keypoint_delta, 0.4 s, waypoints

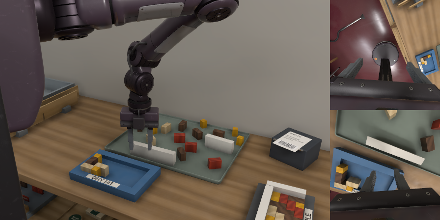R -72 527 907, 0 100 0, 100 0 -1, 44. L -573 213 797, 0 100 0, 85 0 52, 110. Base. Camera 1470, 0 41 91, 100 -1 0

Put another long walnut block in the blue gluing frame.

R629514555504500479498499521 L499500500501501501501501501 B500500500
